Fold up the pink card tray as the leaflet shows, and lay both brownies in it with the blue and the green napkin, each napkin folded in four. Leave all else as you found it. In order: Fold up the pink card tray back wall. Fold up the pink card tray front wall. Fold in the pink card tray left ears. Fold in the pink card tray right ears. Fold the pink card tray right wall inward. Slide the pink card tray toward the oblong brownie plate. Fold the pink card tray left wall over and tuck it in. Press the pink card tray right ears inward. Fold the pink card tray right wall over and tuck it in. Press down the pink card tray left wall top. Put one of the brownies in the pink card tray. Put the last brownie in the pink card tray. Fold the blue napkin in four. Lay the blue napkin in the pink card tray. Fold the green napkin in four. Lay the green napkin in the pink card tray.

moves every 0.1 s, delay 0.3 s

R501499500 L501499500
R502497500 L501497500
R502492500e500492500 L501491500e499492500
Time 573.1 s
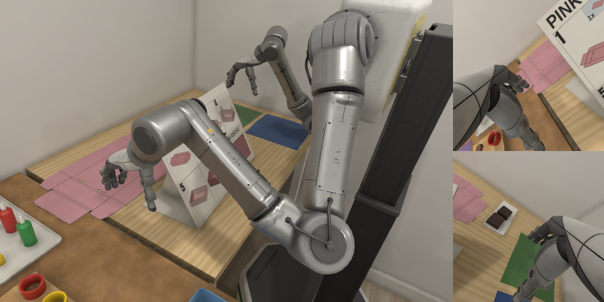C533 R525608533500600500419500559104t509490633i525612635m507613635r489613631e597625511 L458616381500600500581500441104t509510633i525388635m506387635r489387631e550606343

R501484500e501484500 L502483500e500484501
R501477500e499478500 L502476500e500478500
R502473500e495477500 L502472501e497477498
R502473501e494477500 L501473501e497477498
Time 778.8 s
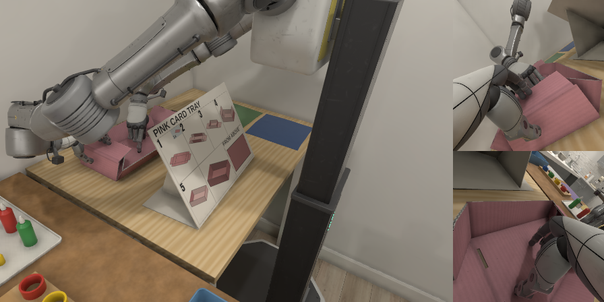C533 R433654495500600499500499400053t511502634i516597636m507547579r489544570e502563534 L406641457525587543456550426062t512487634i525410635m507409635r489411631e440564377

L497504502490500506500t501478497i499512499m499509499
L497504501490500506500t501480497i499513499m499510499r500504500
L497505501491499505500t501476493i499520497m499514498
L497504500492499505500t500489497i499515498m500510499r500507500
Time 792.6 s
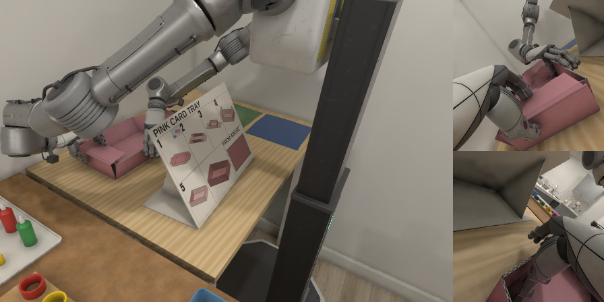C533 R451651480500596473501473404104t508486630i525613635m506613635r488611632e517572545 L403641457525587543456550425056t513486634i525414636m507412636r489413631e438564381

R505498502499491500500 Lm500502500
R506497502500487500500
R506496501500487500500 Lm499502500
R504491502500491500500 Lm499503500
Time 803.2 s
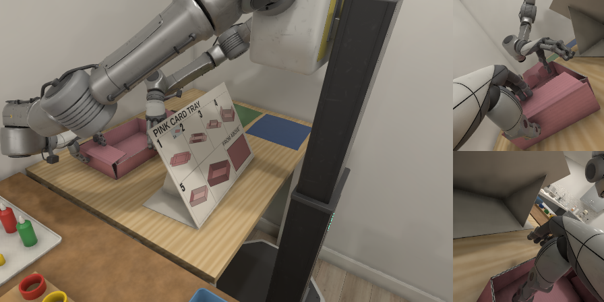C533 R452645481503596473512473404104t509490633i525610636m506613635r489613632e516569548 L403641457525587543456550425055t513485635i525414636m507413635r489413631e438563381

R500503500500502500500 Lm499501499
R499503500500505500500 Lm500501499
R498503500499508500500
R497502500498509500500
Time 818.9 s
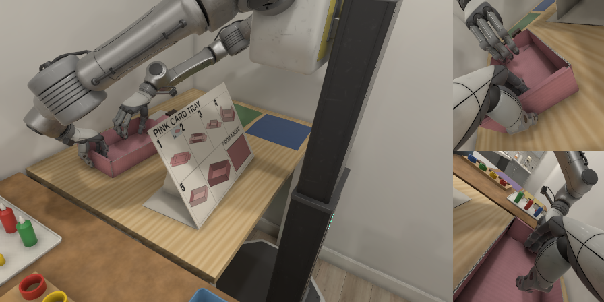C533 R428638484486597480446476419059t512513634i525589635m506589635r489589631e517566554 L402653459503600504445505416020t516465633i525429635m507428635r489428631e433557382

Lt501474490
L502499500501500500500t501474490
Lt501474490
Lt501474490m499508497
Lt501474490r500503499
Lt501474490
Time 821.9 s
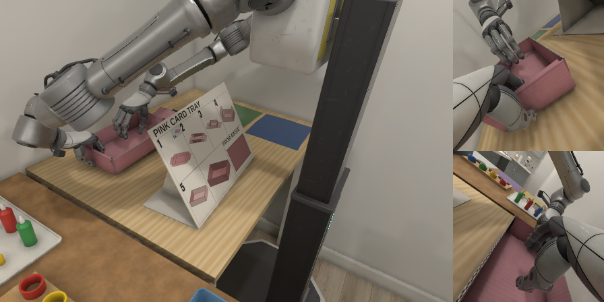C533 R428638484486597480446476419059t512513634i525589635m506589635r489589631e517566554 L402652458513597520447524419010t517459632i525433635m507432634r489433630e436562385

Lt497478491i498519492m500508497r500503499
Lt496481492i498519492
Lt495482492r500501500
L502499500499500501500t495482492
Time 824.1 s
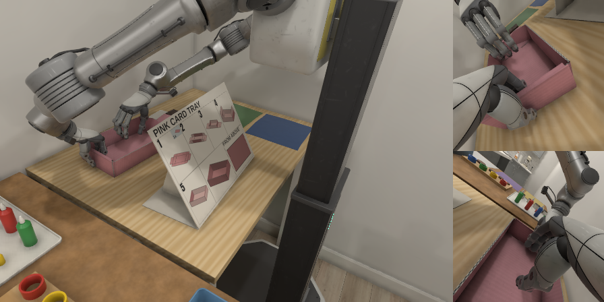C533 R429637483486597481446477419057t513515634i525587635m506588635r489588631e516565554 L402654458500600500445500416004t517458633i526439634m507437634r489437630e432556382

R505490477505499500500t500502500i500497500m500498500 Lt493476489
R499495476504500500500t500501500i500496500m500495500r500496500 Lt493476489
R492499475503500500500t500499500i500497500m500496500r500495500 Lt493476489
R487501475503500500500t500502500i500496500m500495500r500495500 Lt493476489
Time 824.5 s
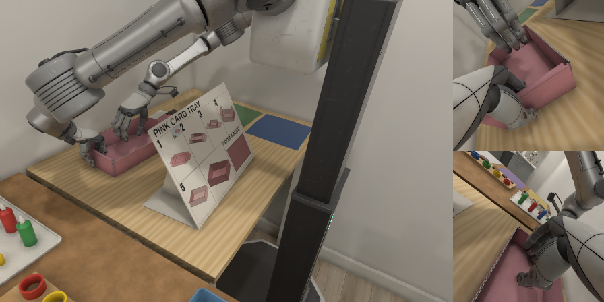C533 R431634474485598488446482417046t514522634i525582635m506584635r489583631e508556555 L402654458500600500445500416004t517458633i526439634m507437634r489437630e432556382

R486502474503500500500i500496500m500496500r500495500 Lt492476489
R487502474503500500500t500502500i500496500m500496500 Lt492476489
R488502476503500501500t500503500m500496500 Lt492476489
R493502485t500505500i500498500m500499500 Lt492476489
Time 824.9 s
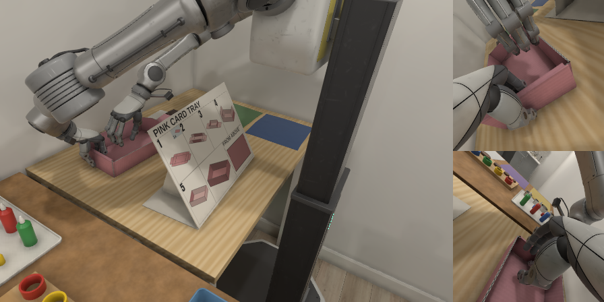C533 R427633464486599494446487417038t514524634i525577635m506579635r489578631e498550546 L402654458500600500445500416004t517458633i526439634m507437634r489437630e432556382

R498504495t501515497i499493498m500497499 Lt492476489
R501506500t500500501i500500501m500499500 Lt492476489
R502505500t499496501i500502501 Lt492476489m499505498
R502503500 Lt491476489r500504499
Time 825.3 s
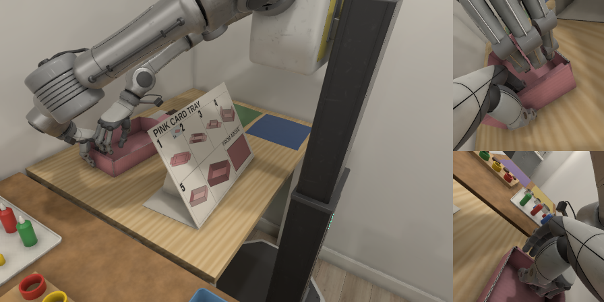C533 R421635454485599497447490416030t515527634i525573635m506574635r489575631e492549535 L402654458500600500445500416004t517458633i526439634m507437634r489437630e432556382

R502500500500500500500 Lt491476489
Lt491476489
Lt491476489r500504498
R502499500 Lt491476489
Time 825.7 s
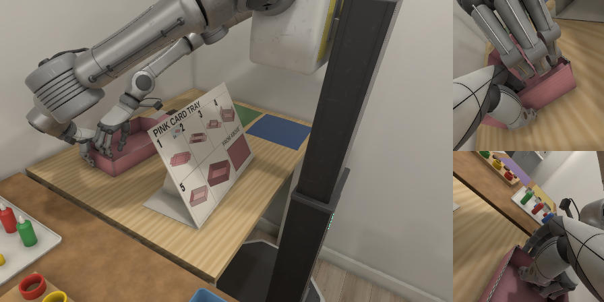C533 R421637454485599497447490416029t515528634i525573636m506573635r489575631e493552533 L402654458500600500445500416004t517458633i526439634m507437634r489437630e432556382

R502502500 Lt491476489
R502504499 Lt491476489
R502504499 Lt491476489
R502504500 Lt491476489
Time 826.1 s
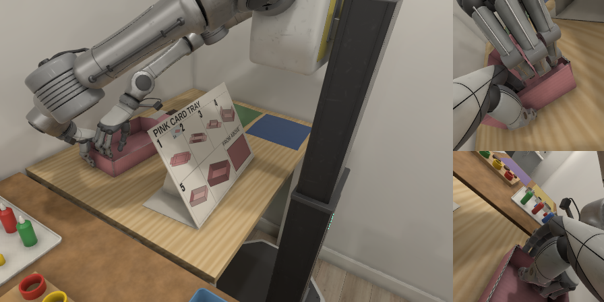C533 R421638454485599497447490416029t515528634i525573636m506573635r489575631e493552533 L402654458500600500445500416004t517458633i526439634m507437634r489437630e432556382

R502505500i501503500 Lt491476489
R502505500i501504501 Lt491475489
R502505500i501505501m500502501 Lt491475489
R502506500i501506501m501503502 Lt491475489
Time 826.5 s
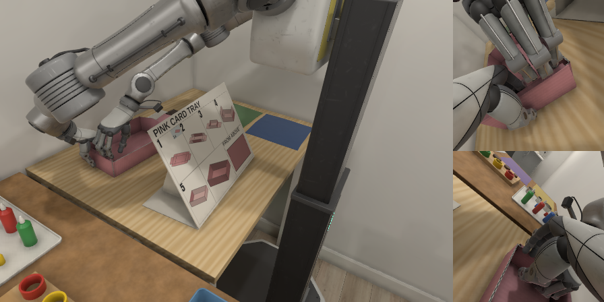C533 R421639454485599497447489416028t515528634i524570635m506572634r489575631e494554532 L402654458500600500445500416004t517458633i526439634m507437634r489437630e432556383

R502506500i501506501 Lt491475489m500504499
Ri501506501 Lt491475489
Rm500504502 Lt491474488i496515494
Lt491474488
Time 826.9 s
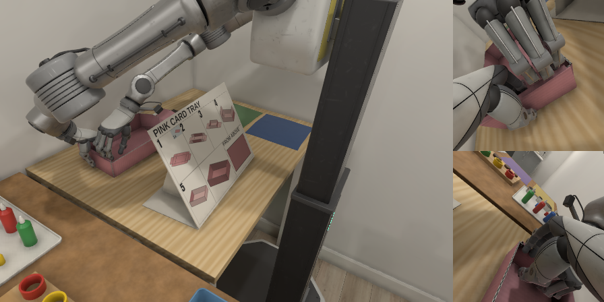C533 R421641454485599497447489416028t515528634i525572635m506572634r489575631e495556532 L402654458500600500445500416004t517459633i526439634m507438634r489438630e432556383

R502500500m500504502 Lt491473488
R501494500i500503501m500504502 Lt491473488i498514494
R501488499m500504501 Lt491473488
R499488496 Lt491473488
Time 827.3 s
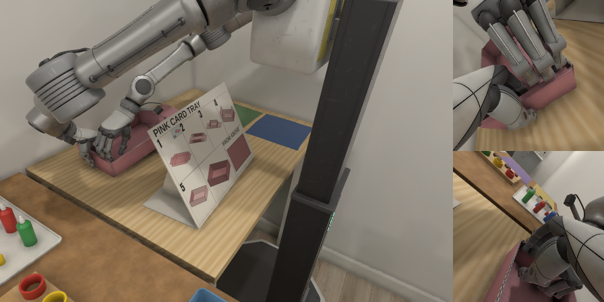C533 R421641454485599497447489416030t515528634i525574635m507572635r489575631e495556532 L402654458500600500445500416004t517460633i524440634m507438635r489438630e432556382

R499493495i500501500 Lt491474488
R500497496m500498499 Lt491474488
Ri500499500 Lt491474488
Ri500498500m500498499 Lt491475488
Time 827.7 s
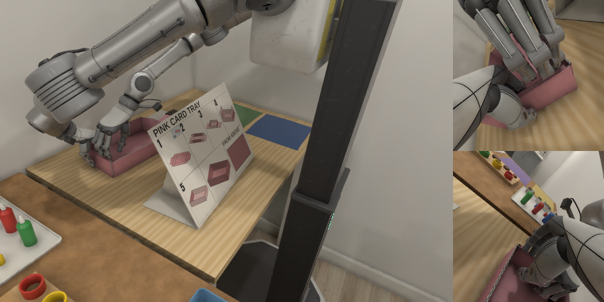C533 R421638454485599497446490416032t515528634i525575636m507576636r489575631e494553532 L402654458500600500445500416004t517459633i525440634m507438635r489437630e432556383

R502498501i500498500 Lt491475488
Lt491475488
L502499500t491475488
Lt491475489
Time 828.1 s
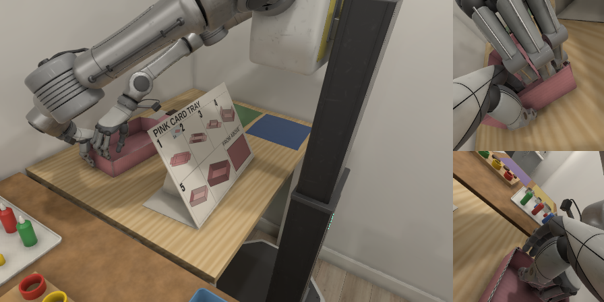C533 R420638452485599497447490416031t515528634i525575636m507574635r489575631e493553531 L402654458500600500445500416004t517459633i525439635m507438635r489437630e432556382

R502498500 Lt491475489
Lt491475489r500504498
Lt491475489
Lt491475489
Lt491475489
R503500500 Lt491475489
R503503501 Lt491475489
R502504501 Lt491475489
R502503500 Lt491475489
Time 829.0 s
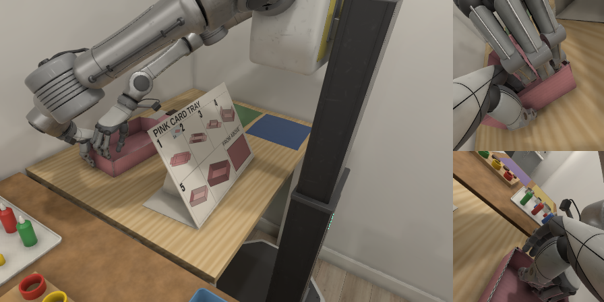C533 R420637453485599497447490416030t515528634i525574636m507574635r489575631e493552531 L402654458500600500445500416004t517459633i525439635m507438635r489437629e432556382

R502503501i500499499 Lt491475489
R502504501 Lt491475489
R502504501 Lt491475489
R502504501i500499500 Lt491475489
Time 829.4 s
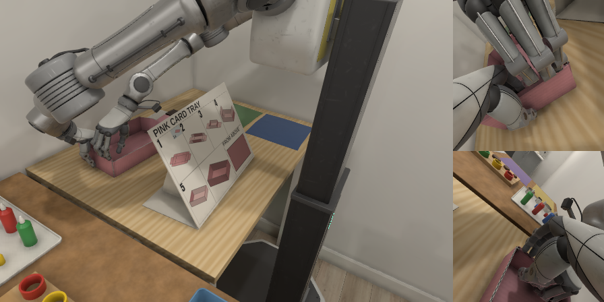C533 R420639453485599497447489416030t515528634i525574636m507574635r489575631e494554531 L402654458500600500445500416004t517459633i525439635m507438635r489437629e432556382

Rm500500501 Lt491475489
Lt491475489
Ri500500501 Lt491475489
Lt491475489
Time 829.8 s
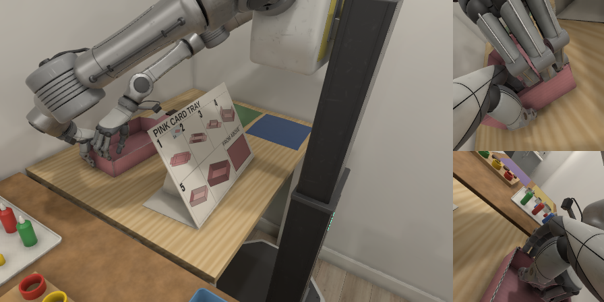C533 R420639452485599496447489416030t515528634i525574635m506573634r489575631e494555531 L402654458500600500445500416004t517459633i525439635m507438635r489437629e432556383

R502506502m500501502 Lt491475489
R502507502 Lt491475489
R503508502m500502502 Lt491475489
R502509502i500501501 Lt491474489
Rm500503502 Lt491474489
Ri500502501 Lt491474488
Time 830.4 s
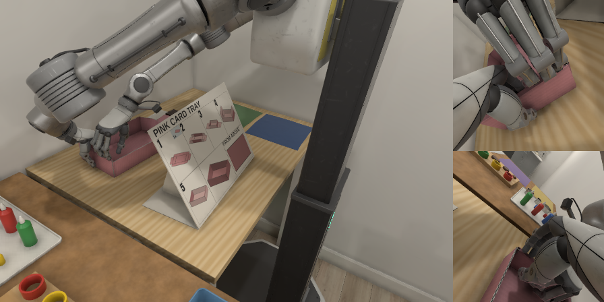C533 R420639452485599496447488416029t515528634i525573635m506572635r489575631e495555531 L402654458500600500445500416004t517459633i525439635m507438635r489437629e432556383

R503509503 Lt491474488
Rm501504502 Lt491474488
Ri500502501 Lt491474488
R503504503i500502501 Lt491474488
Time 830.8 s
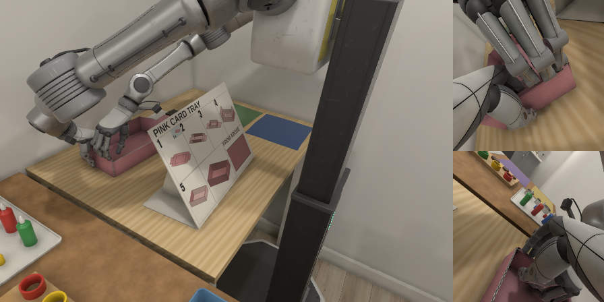C533 R420639452484599495447488416029t515528634i525572635m506572635r489575631e495556531 L402654458500600500445500416004t517459633i525439635m507438635r489437629e432556383

R504495504 Lt491474488
R504489508501500499500m500503501 Lt491475488
R504488513497500499500m500501500 Lt491475488
R505490518495500499500i500499499m500498499 Lt491475489
